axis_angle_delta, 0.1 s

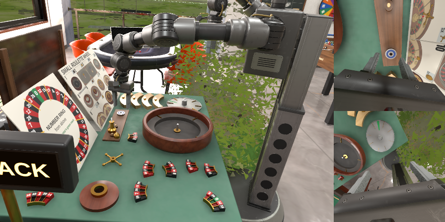R 311 60 322, 0 0 -100, 0 -100 0, 110. L 639 372 63, 0 0 -100, 100 8 0, 56. Base. Camera 89 1257 557, 30 -84 -45, -93 -37 6

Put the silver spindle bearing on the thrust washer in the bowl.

right position: 0.0 0.0 0.0
left position: 0.2 -0.1 -1.0
